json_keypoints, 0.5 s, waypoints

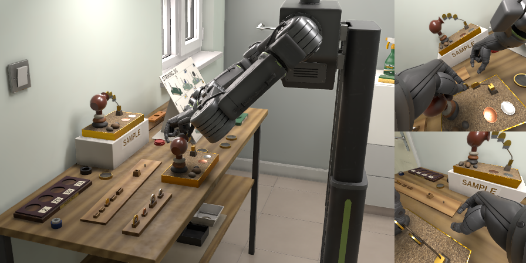R 498 -91 77, -4 60 -80, 100 6 0, 14, tips 13 20 104, 13 58 105, 5 36 62, -8 34 55, -18 33 50. L 429 -31 129, 5 -23 -97, -100 3 -5, 0, tips 13 -36 105, 14 -45 106, 6 -37 52, -9 -36 47, -18 -35 42. Base. Camera 53 1550 721, 20 -92 -34, -98 -21 0
{"right": {"points": [503.0, -163.6, 173.2, 480.9, -92.4, 77.5, 515.1, -90.3, 77.4], "thumb": [12.8, 20.2, 104.5], "index": [13.2, 58.2, 105.0], "middle": [5.3, 36.0, 62.2], "ring": [-8.0, 34.1, 55.4], "little": [-18.0, 33.0, 49.8]}, "left": {"points": [423.7, -3.9, 246.2, 419.2, -30.8, 128.9, 439.2, -31.3, 130.0], "thumb": [12.7, -36.1, 104.7], "index": [13.7, -44.7, 105.8], "middle": [5.7, -37.4, 52.3], "ring": [-9.0, -36.3, 47.1], "little": [-18.4, -34.8, 42.4]}, "base": [0.0, 0.0, 0.000]}

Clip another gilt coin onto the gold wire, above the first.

{"right": {"points": [503.2, -163.5, 173.2, 481.1, -92.4, 77.5, 515.2, -90.3, 77.3], "thumb": [12.9, 20.1, 103.9], "index": [13.2, 57.9, 105.0], "middle": [5.2, 36.2, 62.0], "ring": [-8.1, 34.3, 55.4], "little": [-17.9, 33.1, 49.1]}, "left": {"points": [422.6, -12.7, 251.8, 418.0, -39.5, 134.5, 438.3, -40.1, 135.5], "thumb": [15.9, -54.5, 96.8], "index": [17.3, -26.4, 97.9], "middle": [5.7, -37.5, 52.2], "ring": [-9.1, -36.5, 47.0], "little": [-18.1, -34.8, 42.4]}, "base": [-0.2, -0.1, 0.000]}
